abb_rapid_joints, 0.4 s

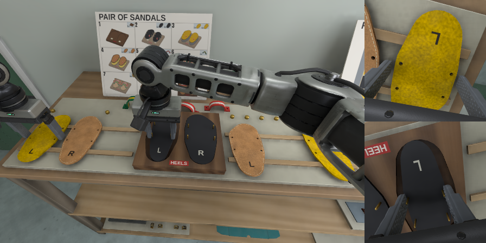R joints 78 -1 -83 79 76 -94 79, 424 80 58, 3 1 -100, 1 100 1, 57. L joints 71 75 -78 91 85 -83 15, 425 444 32, 0 0 -100, 1 100 0, 101. Torso joints 352. Base. Head 3 46. Camera 121 4 426, 69 4 -72, 5 -100 0
T_ROB_R: MoveAbsJ [78.4,-0.7,-82.9,78.9,75.8,-94.1,78.7], vmax, fine, tool0;
T_ROB_R: g_MoveTo 56.6;
T_ROB_L: MoveAbsJ [70.8,74.6,-78.3,90.8,84.9,-83.0,15.3], vmax, fine, tool0;
T_ROB_L: g_MoveTo 101.1;
Set_torso [351.5];
Set_base [0.0,0.0,0.0];
Set_head [3.0,46.0];

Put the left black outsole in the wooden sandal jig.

T_ROB_R: MoveAbsJ [77.9,-1.2,-82.7,76.8,76.9,-94.3,77.2], vmax, fine, tool0;
T_ROB_R: g_MoveTo 48.2;
T_ROB_L: MoveAbsJ [70.4,74.5,-78.4,90.6,84.8,-82.5,15.2], vmax, fine, tool0;
Set_base [-0.2,-0.1,0.0];
Set_head [2.9,45.9];
